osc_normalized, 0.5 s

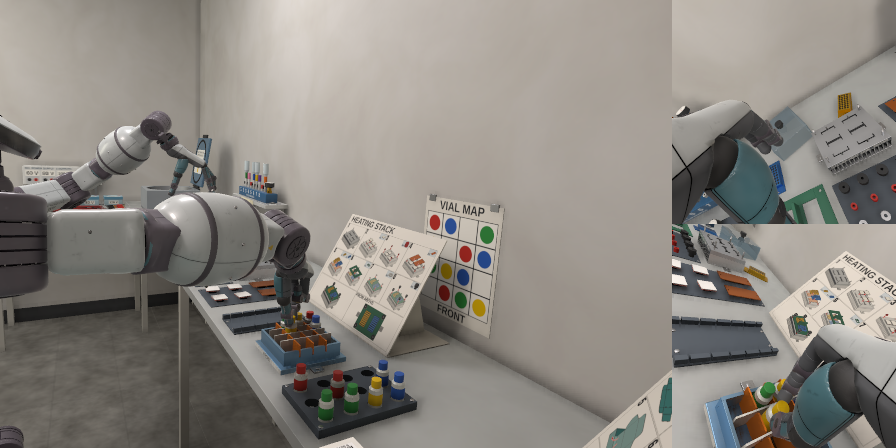R 725 -426 88, 6 10 -99, 77 63 11, 3, tips 21 41 153, 24 73 155, 9 55 79. L 716 339 287, 0 0 -100, -100 0 0, 119, tips 22 14 152, 30 -130 154, 6 -130 154. Base. Camera 268 -1270 458, 55 82 -16, 84 -55 5

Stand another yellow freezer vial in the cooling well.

[0.001, -0.002, -0.040, 0.000, 0.000, 0.000, 0.93, -0.012, -0.074, 0.020, -0.009, 0.074, 0.020, 0.000, 0.000, 0.000, 0.000, 0.000, 0.000, 0.000, 0.000, 0.000, -1.00, 0.000, 0.000, 0.000, 0.000, 0.000, 0.000, 0.000, 0.000, 0.000, 0.000, 0.000, 0.000]
